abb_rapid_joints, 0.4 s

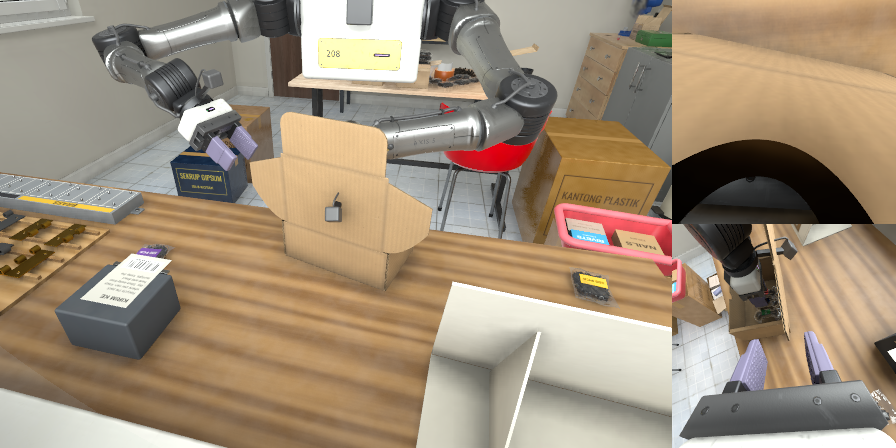R joints 66 60 -76 114 98 -39 -26, 509 -175 198, 28 74 -61, 93 -36 -1, 48. L joints 69 20 -88 90 70 -85 50, 516 36 56, 0 0 -100, -35 -94 0, 40. Torso joints 288. Base. Camera 1151 102 480, -83 -12 -54, -15 99 1
T_ROB_R: MoveAbsJ [66.4,59.9,-75.7,113.9,97.8,-39.4,-26.1], vmax, fine, tool0;
T_ROB_R: g_MoveTo 48.0;
T_ROB_L: MoveAbsJ [69.2,19.6,-87.9,89.6,70.2,-85.2,49.9], vmax, fine, tool0;
T_ROB_L: g_MoveTo 39.9;
Set_torso [287.8];
Set_base [0.0,0.0,0.0];

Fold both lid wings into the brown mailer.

T_ROB_R: MoveAbsJ [66.4,59.9,-75.7,113.9,97.7,-39.3,-26.0], vmax, fine, tool0;
T_ROB_L: MoveAbsJ [77.0,25.4,-83.9,95.2,78.3,-91.8,33.6], vmax, fine, tool0;
